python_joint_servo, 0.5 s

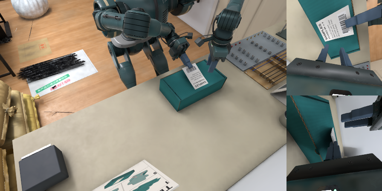R joints 112 -1 -114 127 -139 103 42, 414 19 120, 93 -1 -37, 37 1 93, 0. L joints 120 19 -113 86 -60 82 -67, 483 71 151, 0 0 -100, -82 58 0, 36. Torso joints 193. Base. Camera 819 -449 666, -53 29 -80, 50 87 -1
right.servo_j([1.950, -0.016, -1.990, 2.224, -2.430, 1.803, 0.740])
right.gripper.move(0.000)
left.servo_j([2.103, 0.339, -1.972, 1.494, -1.051, 1.429, -1.171])
left.gripper.move(0.036)
torso.move(0.193)
base.move(0.000, 0.000, 0.000)

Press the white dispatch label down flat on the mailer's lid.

right.servo_j([1.978, -0.099, -2.084, 2.216, -2.411, 1.767, 0.865])
left.servo_j([2.024, 0.207, -1.986, 1.439, -1.078, 1.347, -1.102])
